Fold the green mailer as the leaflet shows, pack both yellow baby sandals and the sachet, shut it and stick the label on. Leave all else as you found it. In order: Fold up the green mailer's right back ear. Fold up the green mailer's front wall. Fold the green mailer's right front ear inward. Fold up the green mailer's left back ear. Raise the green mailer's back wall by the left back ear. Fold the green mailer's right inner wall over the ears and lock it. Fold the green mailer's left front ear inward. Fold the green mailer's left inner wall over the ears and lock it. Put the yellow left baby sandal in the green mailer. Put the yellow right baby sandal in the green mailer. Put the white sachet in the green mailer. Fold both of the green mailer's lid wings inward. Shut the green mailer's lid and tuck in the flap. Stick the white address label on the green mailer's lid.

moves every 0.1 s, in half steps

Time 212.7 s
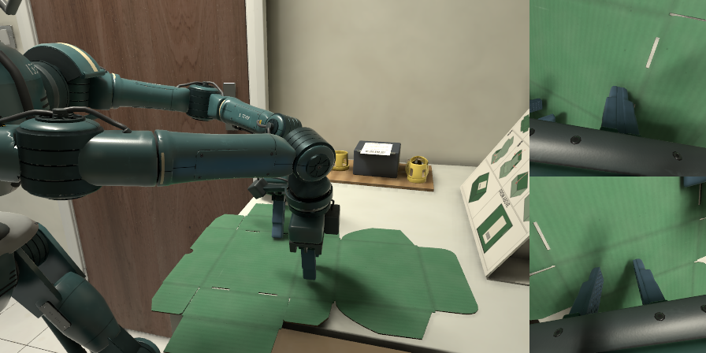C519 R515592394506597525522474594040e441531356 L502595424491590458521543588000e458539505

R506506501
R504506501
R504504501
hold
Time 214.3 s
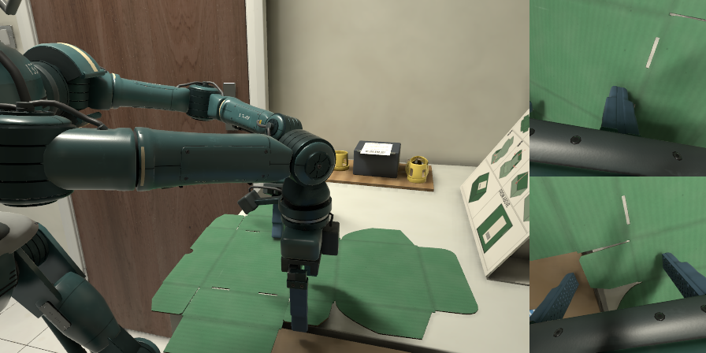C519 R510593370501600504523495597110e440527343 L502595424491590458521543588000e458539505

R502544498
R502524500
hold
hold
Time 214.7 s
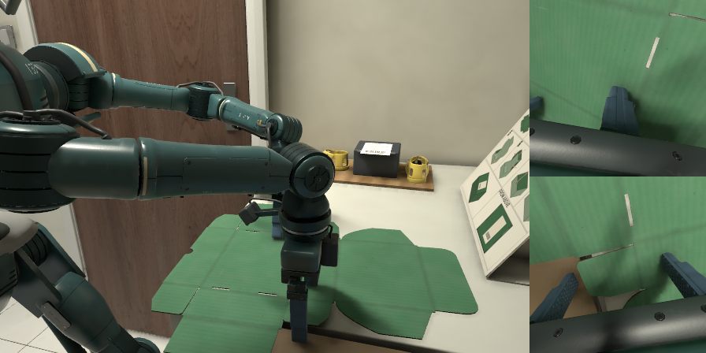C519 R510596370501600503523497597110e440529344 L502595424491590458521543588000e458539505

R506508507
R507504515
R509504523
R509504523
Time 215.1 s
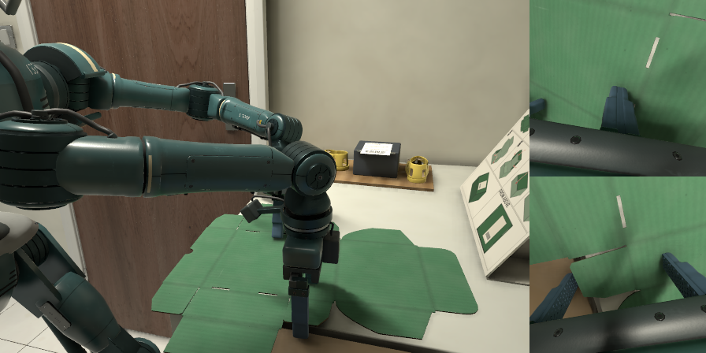C519 R511596373501600503523497597110e440529347 L502595424491590458521543588000e458539505

R505502513
R504498507
R503492505
R504484507
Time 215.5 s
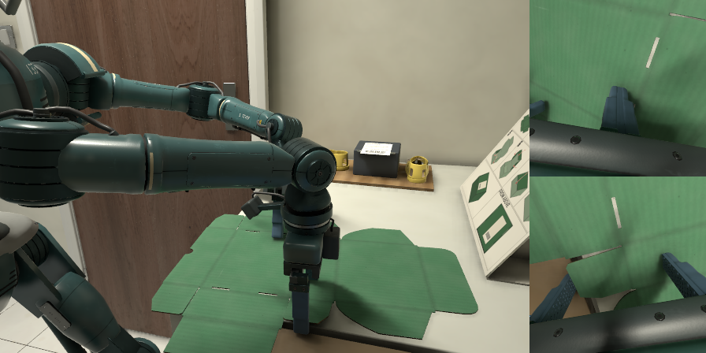C519 R511595374501600504523496597110e441529347 L502595424491590458521543588000e458539505

R504474509
R505464513504500501500
R508460519506500501500
R508460521508500498495
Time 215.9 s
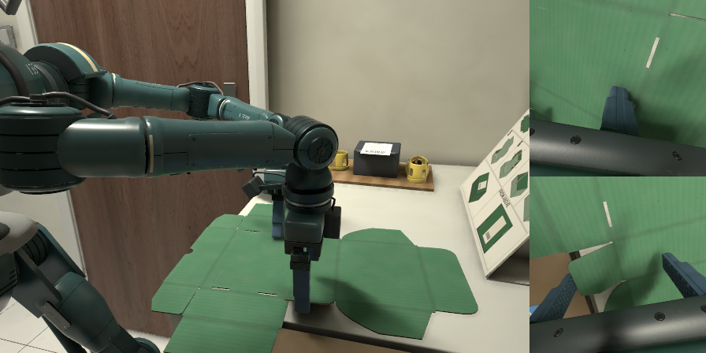C519 R512587377501600507523493597109e441526348 L502595424491590458521543588000e458539505

R509464527510500498500
R510472529512500498491
R511478533512500498500
R511484535512500498481
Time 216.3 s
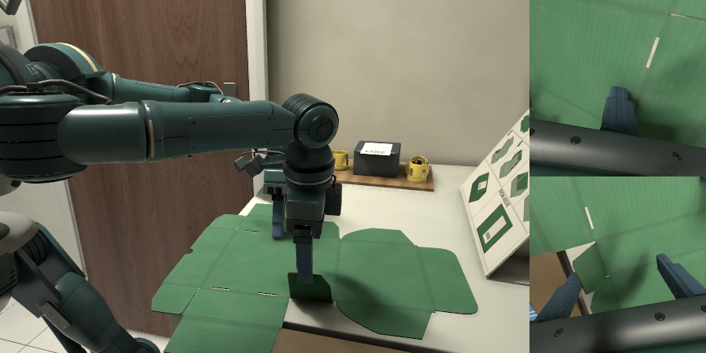C519 R513581383504599514523485596092e441523349 L502595424491590458521543588000e458539505

R511492535512500498500
R510502531512500498476
R510514531514500497500
R510524531512500498481
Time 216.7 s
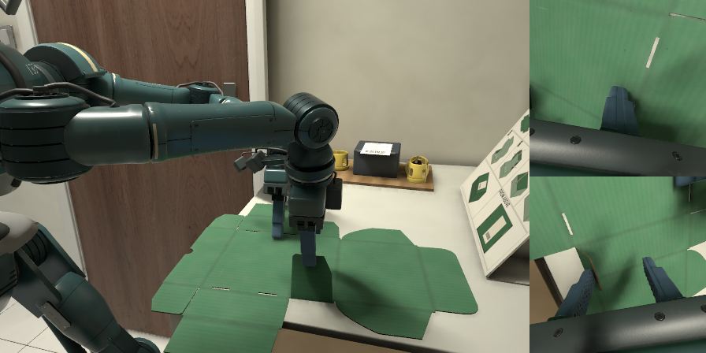C519 R515581389506597523522476595059e441524351 L502595424491590458521543588000e458539505

R509534527508500498500
R507542523502500502485
R505552515
R504556509
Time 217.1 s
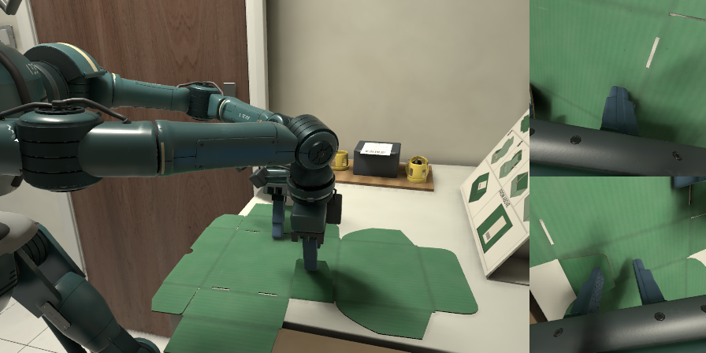C519 R516589393506597525522474594039e441529357 L502595424491590458521543588000e458539505

R504540501
R504518501
hold
hold
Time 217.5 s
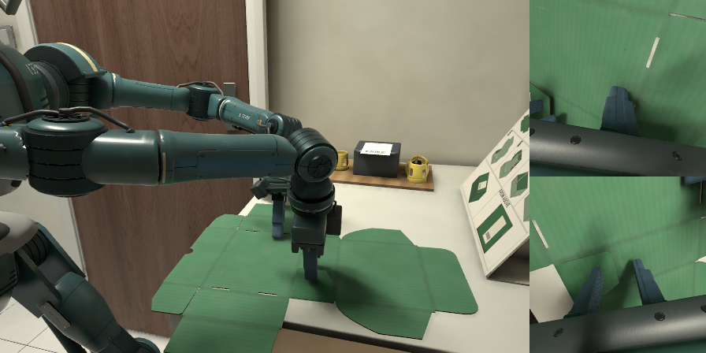C519 R516593394506597525522474594039e441531360 L502595424491590458521543588000e458539505

R502468489500500500536
R498432480498500500540
R489412467494502501537e501440433
R475420468491506504540
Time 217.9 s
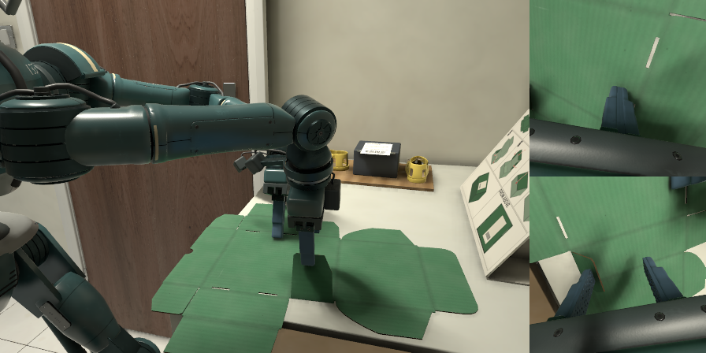C519 R514579389506597522523477595068e441524351 L502595424491590458521543588000e458539505

R459448480493526504536
R447478499496546503500
R433498510500562500500
R424504515500574500500
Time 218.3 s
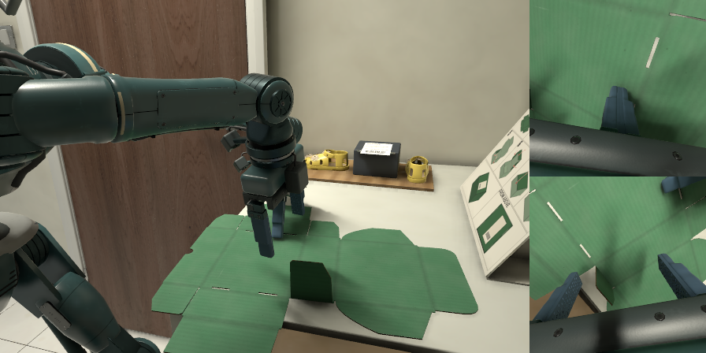C519 R501574389512598516554480582099e438515334 L502595424491590458521543588000e458539505

R416506517502582502500
R414508519502586502500
R414508517502586502500e484456483
R414510517502586502500
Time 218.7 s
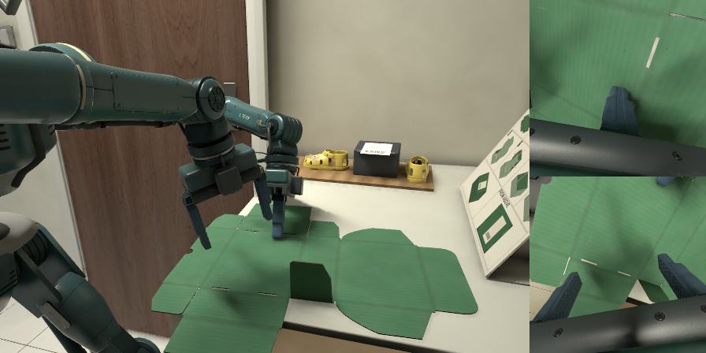C519 R483575392520598507591479536099e433507326 L502595424491590458521543588000e458539505

R417510515502582502500
R419514514500578502500
R435526513500564502500
R451544510500550502500
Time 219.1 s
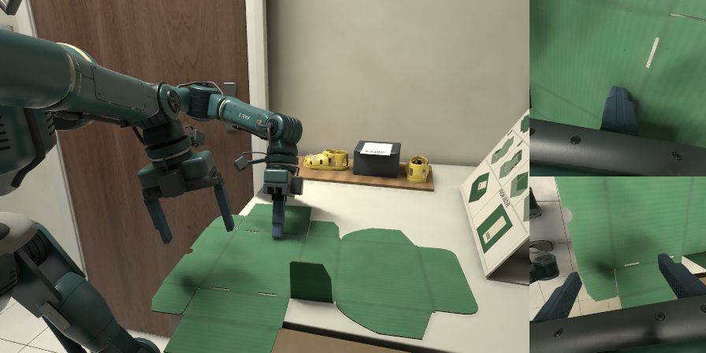C519 R467579395521598497597478487099e433502329 L502595424491590458521543588000e458539505

R473562506500530502500
R488574502500514502500
R500570500e513534512
R504556499e508524509
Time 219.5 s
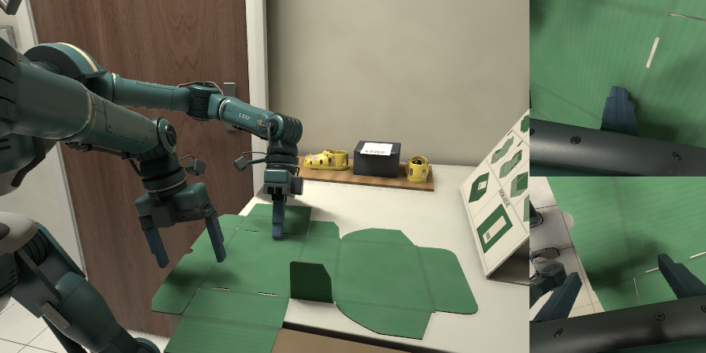C519 R464592396520598495595479478099e436508332 L502595424491590458521543588000e458539505

R504536501
hold
hold
R502502500
hold
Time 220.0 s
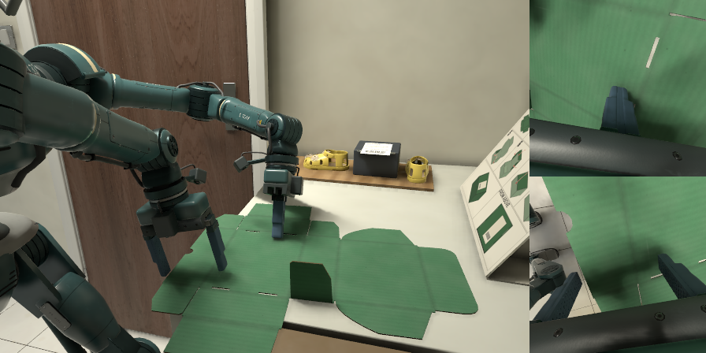C519 R464595396521598495595479478099e436510333 L502595424491590458521543588000e458539505

R504506499
R505512497502500502500
R509512496
R515508495
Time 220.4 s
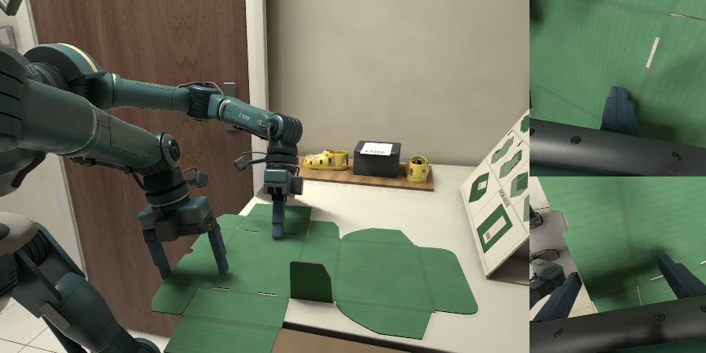C519 R465597395520598496595479478099e436511332 L502595424491590458521543588000e458539505

R516498497
R510488498
R508478500
R510474500
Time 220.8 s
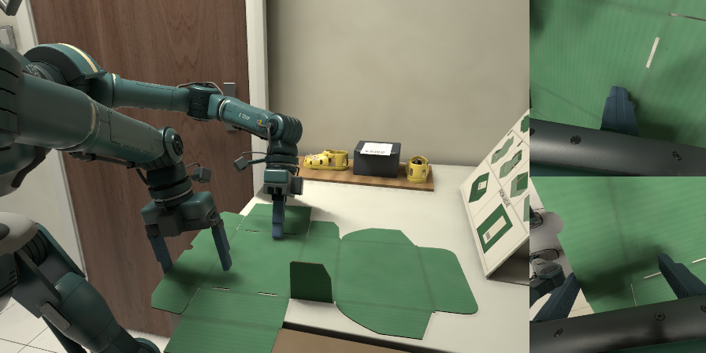C519 R466594395520598496595480478100e436510332 L502595424491590458521543588000e458539505

R514472499500500502500
R520470496502502508500
R527470494502502512500
R535470493503500514500
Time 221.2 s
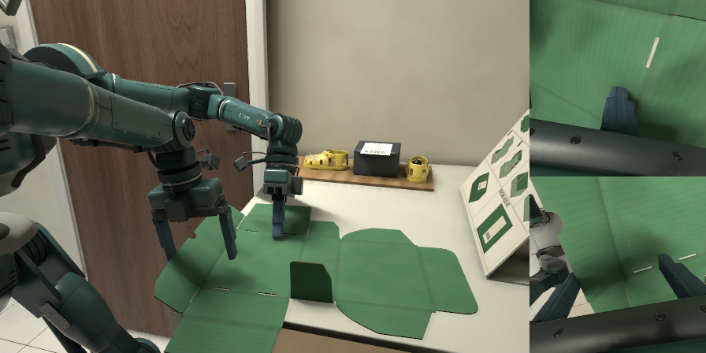C519 R469587394513599497596486477100e435508331 L502595424491590458521543588000e458539505

R541474492505500513493
R547478491505500513500
R553486489502502512485
R555496487
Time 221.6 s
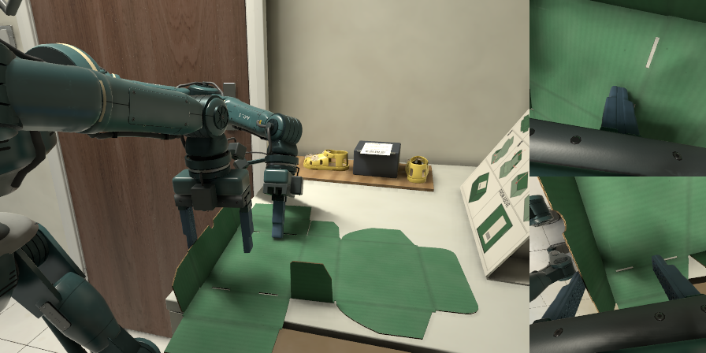C519 R478583392504600499597496477085e436509332 L502595424491590458521543588000e458539505

R551506488500500500490
R545516489
R539528492500500498490
R533536493
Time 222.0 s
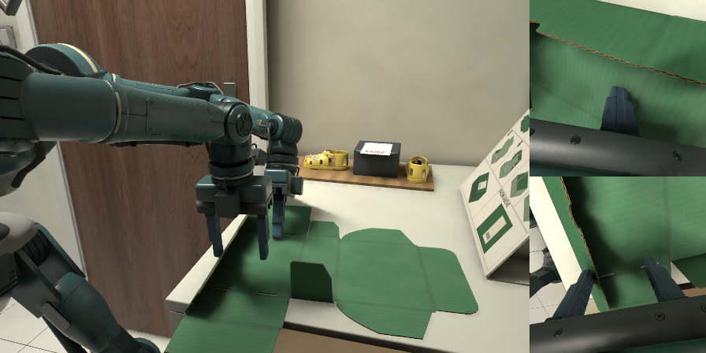C519 R486586390504600499597496477066e437513334 L502595424491590458521543588000e458539505

R525542495500500500493
R518544496
R514548497
R512558498
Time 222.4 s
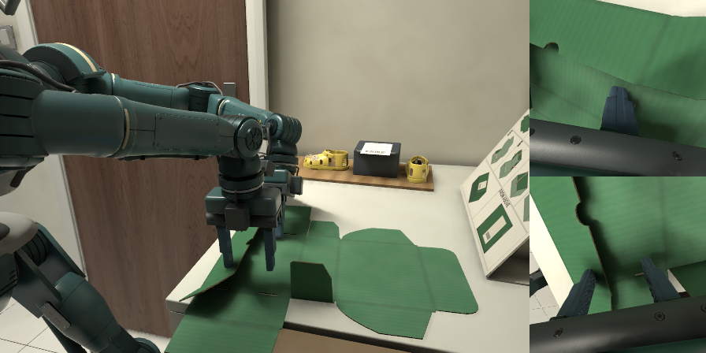C519 R489590390503600500597497477060e438517336 L502595424491590458521543588000e458539505

R508562498
R506560499
hold
hold
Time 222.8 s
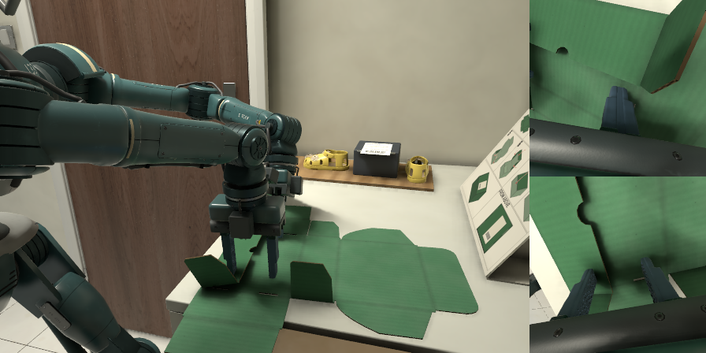C519 R490593389503600500597498477059e439519337 L502595424491590458521543588000e458539505

hold
R498540500
hold
hold
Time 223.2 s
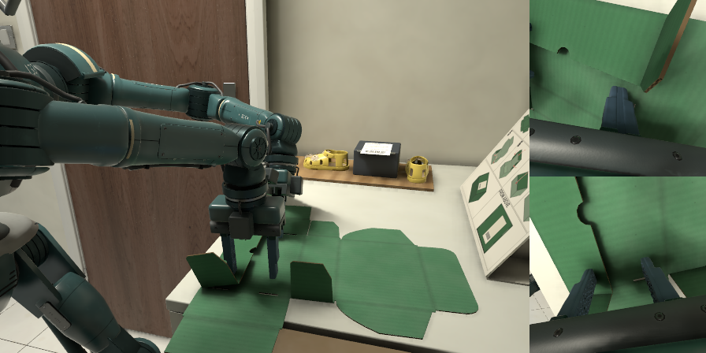C519 R490593389503600500597497477059e439519337 L502595424491590458521543588000e458539505

R498540500
hold
R498542500
hold
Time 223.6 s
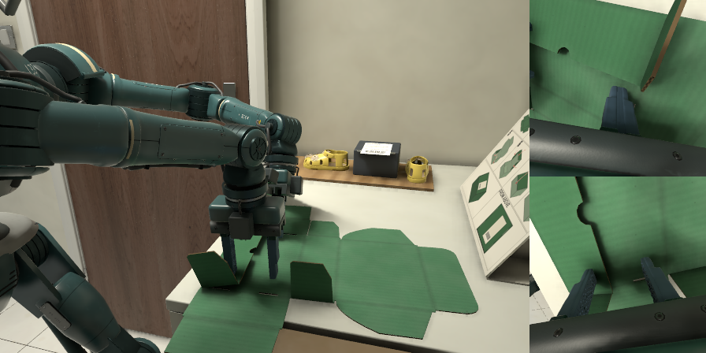C519 R490593389503600500597497477059e439519337 L502595424491590458521543588000e458539505

hold
hold
hold
hold
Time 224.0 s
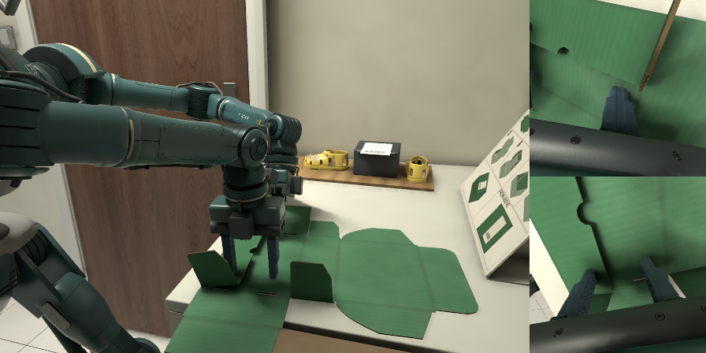C519 R490593389503600500597497477059e439519337 L502595424491590458521543588000e458539505

hold
R498534500498500498510
R492502502
R483464506500500498529e493464485
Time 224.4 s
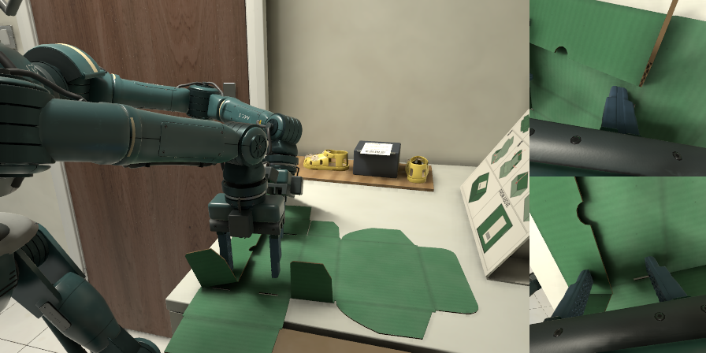C519 R489592390503600499597497477073e439518337 L502595424491590458521543588000e458539505

R461438510e487444474
R443426511499500496467
R424442507498500492500
R410458498498500488500
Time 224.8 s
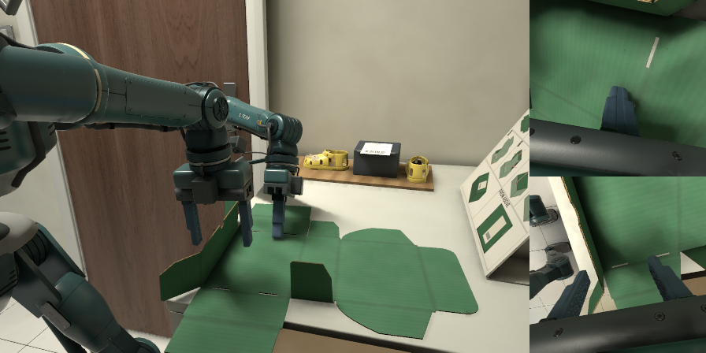C519 R476579391508600499597492477071e435507331 L502595424491590458521543588000e458539505

R400480488497500484500
R394500481494500483500
R400518479494500483500
R417536482497500484500
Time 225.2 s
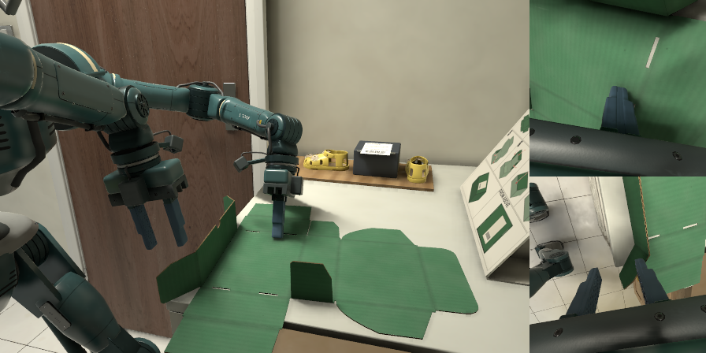C519 R454579388521598495595479478045e429499322 L502595424491590458521543588000e458539505

R451570489498500490500
R481596496
R498574500e519540514
Re507514507
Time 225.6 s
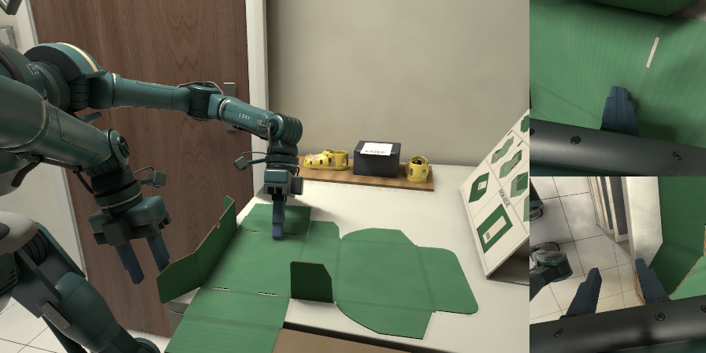C519 R449593387524597495594476478045e431506323 L502595424491590458521543588000e458539505

hold
R502502500
R505502495
R517502474
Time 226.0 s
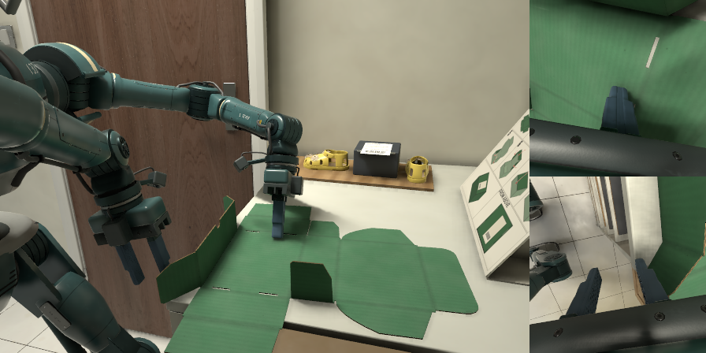C519 R450593386524597495595476478045e431506323 L502595424491590458521543588000e458539505

R531502451
R547504448
R560504461
R568502484e500500502
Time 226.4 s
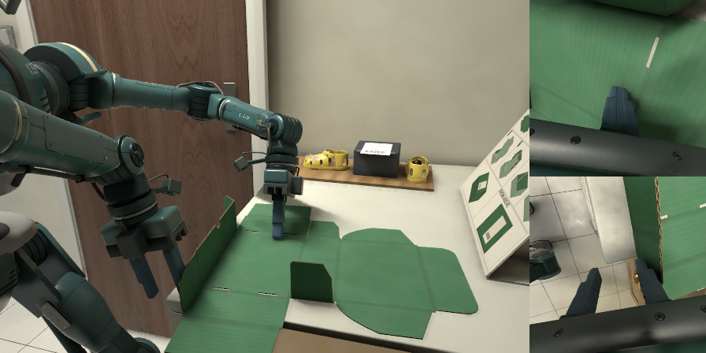C519 R459593377523597495595476478045e427507316 L502595424491590458521543588000e458539505

R569500507500500502508
R559496531502500508500
R546492546503500514500
R529490553503500516497
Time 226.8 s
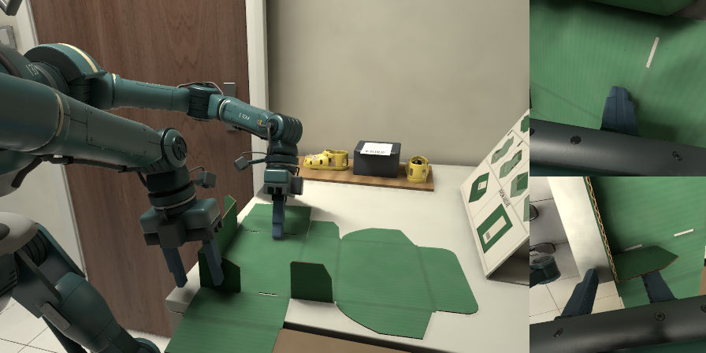C519 R470592384517599496596483478052e431508322 L502595424491590458521543588000e458539505

R517488552503500516477
R506490548503500516500
R501490545503500514468
R498494541
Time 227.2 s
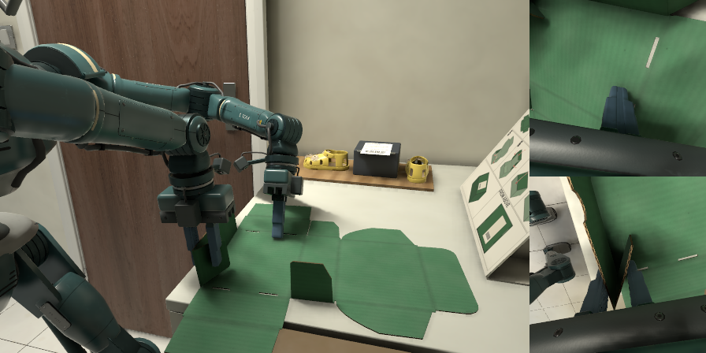C519 R471589393507600498597493477018e435509330 L502595424491590458521543588000e458539505

R497498535
R498500521
hold
hold
hold
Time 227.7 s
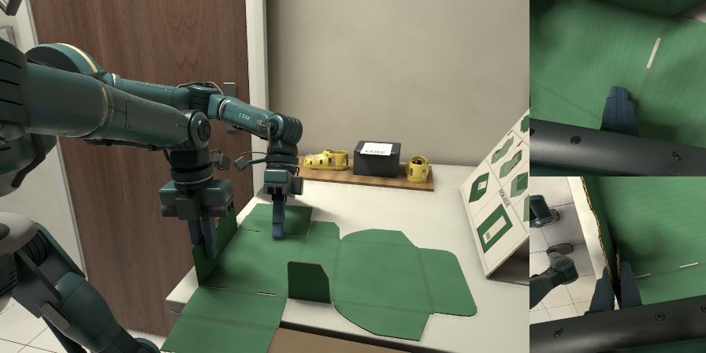C519 R470589396507600498597493477009e436509334 L502595424491590458521543588000e458539505

R502492489502498500540
R501478475502498498540
R504460458499496494540
R508452458496490493529 L498526500504500501540
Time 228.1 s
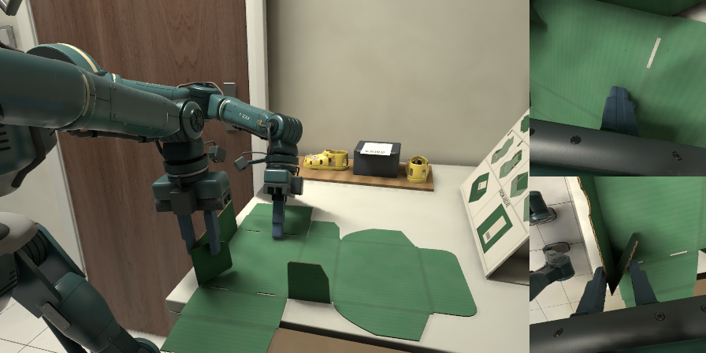C519 R470583391510599498597490479034e434506329 L502595424491590458521543588000e458539505

R517460474497466496500 L505498503506500501540
R524476495496442501500e497494496 L513472505508500500540
R529490511495424505500e506504511 L523466512512500498540
R528494517495416505500e512510520 L526472509511500496540
